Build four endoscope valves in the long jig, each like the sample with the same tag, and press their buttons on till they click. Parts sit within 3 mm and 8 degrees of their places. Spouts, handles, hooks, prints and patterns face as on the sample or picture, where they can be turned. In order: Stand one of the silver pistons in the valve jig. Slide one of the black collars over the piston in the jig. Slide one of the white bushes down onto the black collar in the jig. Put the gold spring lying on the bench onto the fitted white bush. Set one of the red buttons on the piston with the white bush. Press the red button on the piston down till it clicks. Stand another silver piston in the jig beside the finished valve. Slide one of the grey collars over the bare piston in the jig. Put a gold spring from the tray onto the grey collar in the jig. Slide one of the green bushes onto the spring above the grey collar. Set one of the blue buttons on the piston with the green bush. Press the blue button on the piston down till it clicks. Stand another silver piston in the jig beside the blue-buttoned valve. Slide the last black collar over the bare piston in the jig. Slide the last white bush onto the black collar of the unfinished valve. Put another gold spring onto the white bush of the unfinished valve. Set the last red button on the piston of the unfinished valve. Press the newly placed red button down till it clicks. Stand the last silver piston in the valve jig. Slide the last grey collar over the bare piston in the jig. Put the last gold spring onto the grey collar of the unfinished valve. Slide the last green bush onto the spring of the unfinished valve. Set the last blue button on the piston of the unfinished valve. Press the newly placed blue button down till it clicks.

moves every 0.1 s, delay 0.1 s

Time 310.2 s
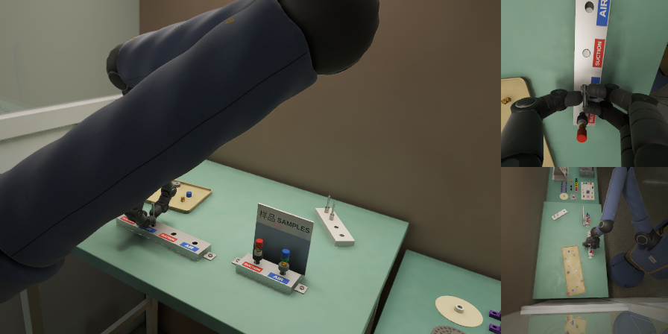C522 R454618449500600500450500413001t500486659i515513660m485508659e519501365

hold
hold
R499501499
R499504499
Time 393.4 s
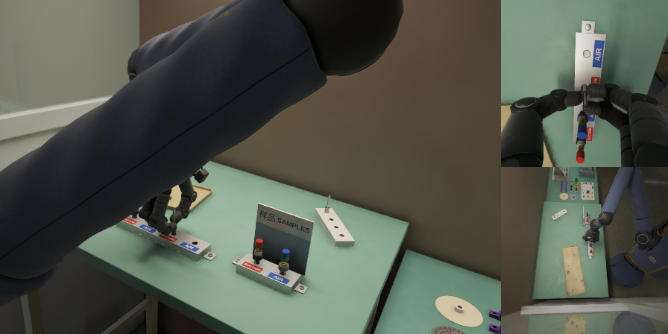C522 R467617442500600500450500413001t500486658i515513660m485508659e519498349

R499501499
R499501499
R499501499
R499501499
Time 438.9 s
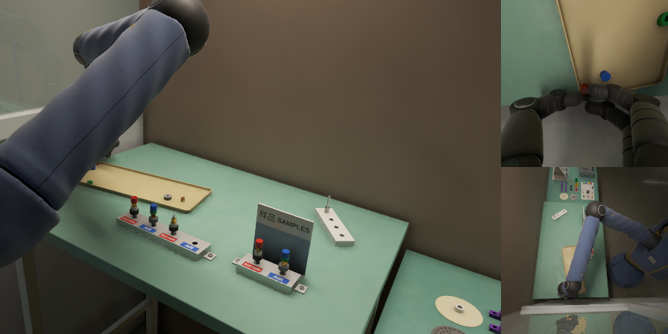C522 R389622538484599499444491418005t500485658i515515661m485511659e466510448

R501496498
R503496496
R507497494
R510498491
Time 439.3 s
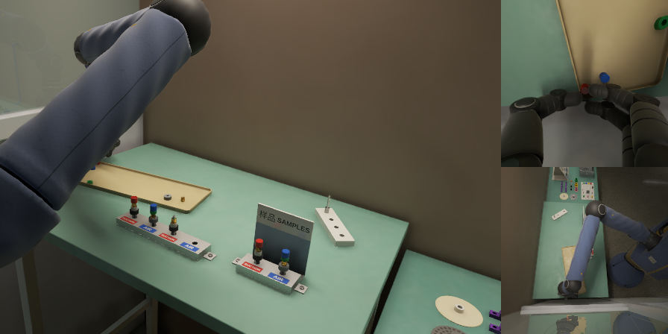C522 R391621537484599500444491418005t500485658i515515661m485511659e468510447

R510499489
R510498487
R510498485
R508498482
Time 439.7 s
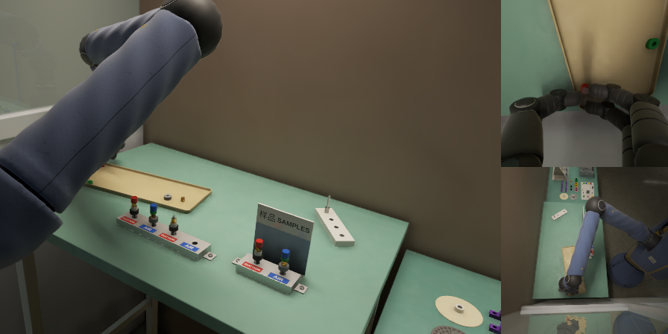C522 R396621532484599500444491418005t500485658i515515661m485511659e474510443

R506499481
R504499481
R502499483
R500500486e509506497
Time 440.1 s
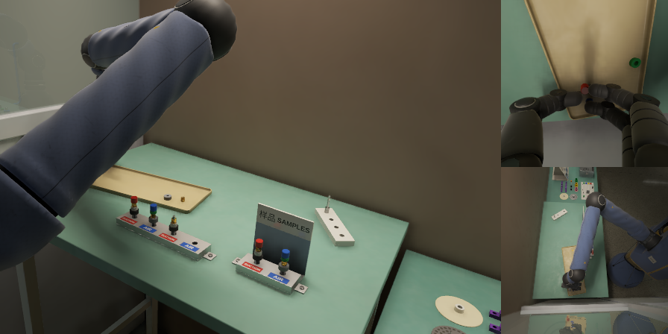C522 R399622525484599500444491418005t500485658i515515661m485511659e480510439

R499500490
R499500494
R499499497t500503499i500494497
hold
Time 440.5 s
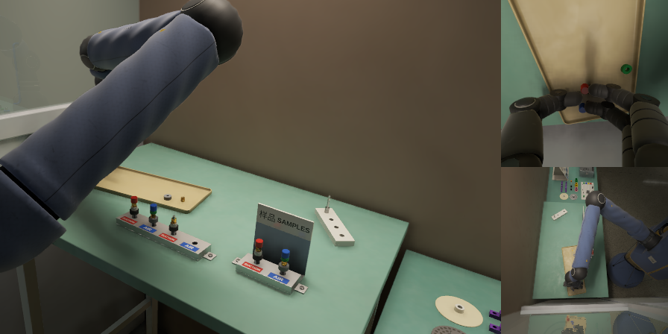C522 R399622522484599500444491418005t500485658i515515661m485511659e482511438

hold
Rt500501499i500497498
R499500498t500500499i500499500
Rt500498500i500502500m500502500
Rt500497500i500504500m500503500
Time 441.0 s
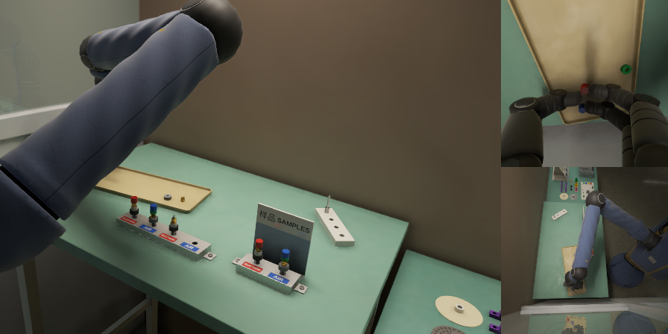C522 R399623522484599499444491418005t500485658i515515660m485511659e482511438

Rt500496500i500505500m500505500
Rt500495500i500505500m500506500
Ri500503500m500506501
hold
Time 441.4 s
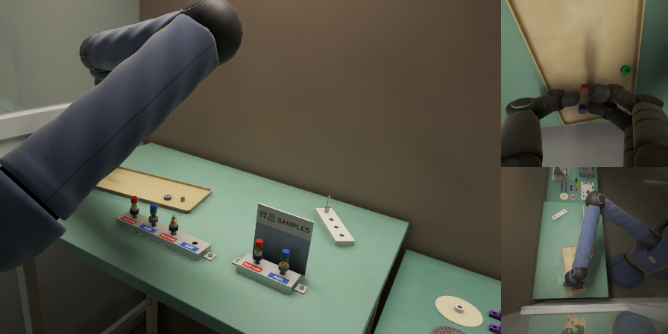C522 R399623522484599499444491418015t500480658i515520661m485516659e482511438

hold
Rt500499501
hold
hold
R499498499500499498500
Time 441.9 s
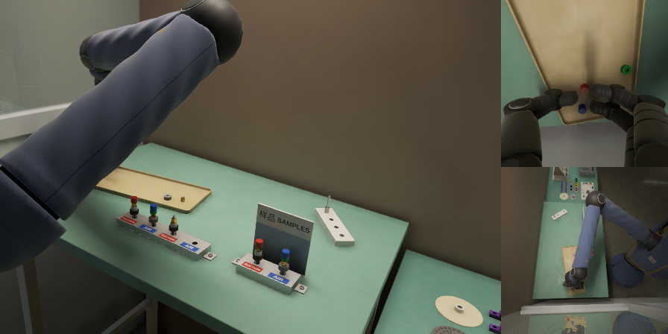C522 R399623522484599499444491418019t500478659i515521661m485519659e482511438

R499499499500497494500
R498499499501495491500
R497500498501495490500
R498500498500496492500
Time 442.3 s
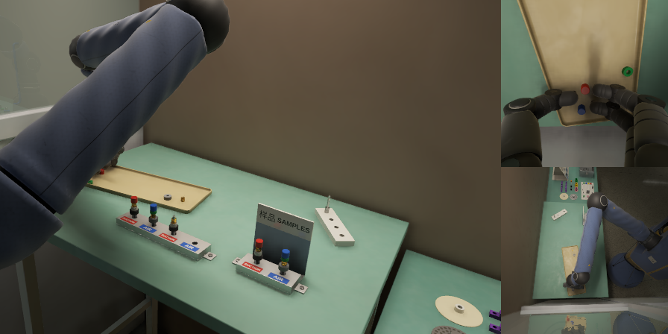C522 R399623522496600500448498414019t500478659i515521661m485519659e473505440

R499500499500498495500
hold
hold
hold
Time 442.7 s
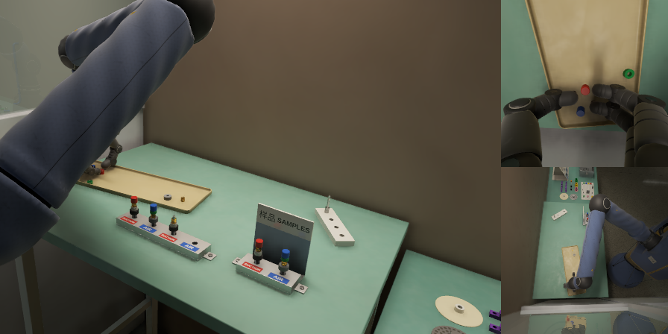C522 R399624522500600500450500413019t500478659i515521661m485519659e469504441

hold
R499499498t500506500i500494500m500496501
R500499497
Ri500494499m500495500
Rt500504500i500495500m500495500
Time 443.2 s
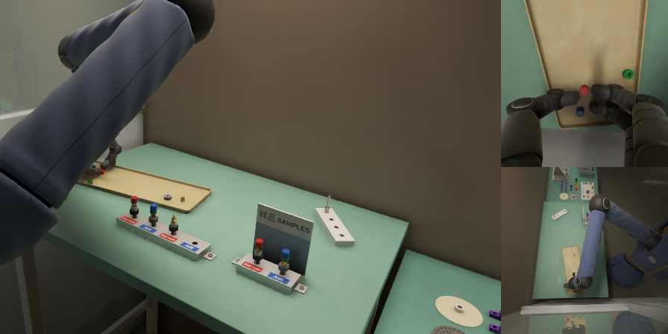C522 R399624521500600500450500413010t500483659i515516661m485516660e469504441

Rt500499499i500499499m500499499
Rt500501498i500498499m500499499
Rt500501498i500497498m500499499
hold
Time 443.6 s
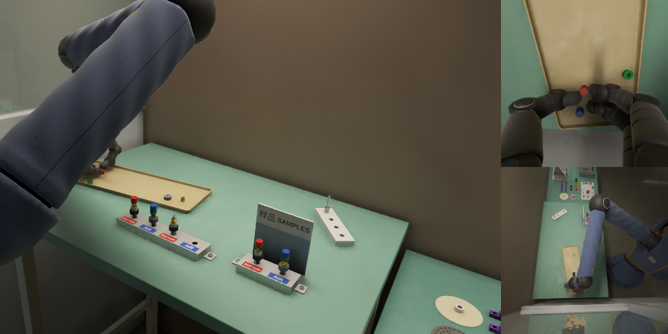C522 R399624521500600500450500413008t500484658i515514660m485514659e469504441

Rt500503499i500497499m500498499
Ri500497499
hold
Rm500499500
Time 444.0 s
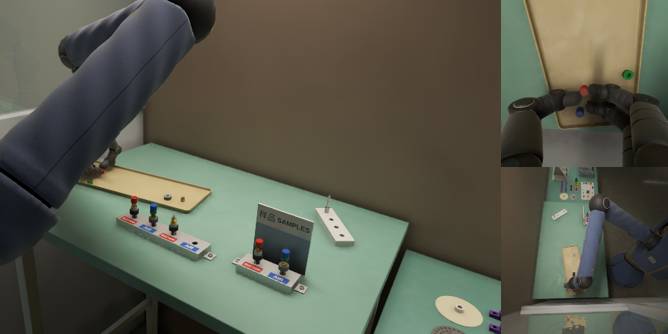C522 R399624521500600500450500413006t500484658i515514660m485512659e469504441

R499497499t500503499i500496499m500499500
R499490499
R501483497
R509480487
R518481476
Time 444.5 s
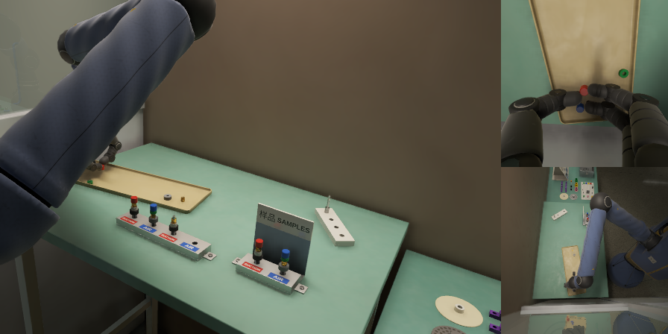C522 R401618519500600500450500413005t500484659i515514661m485511659e471501437

R525482467e533500475
R529485461e538503471
R531487458e538504468
R531487458e537506467
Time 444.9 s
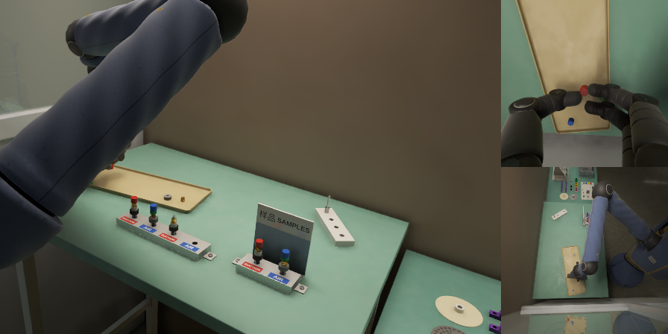C522 R414612504499600501450500414005t500484659i515514661m485511659e488501423

R531488458e537508467
R532489458e536511466
R532489457e535514465
R532489458e534516465
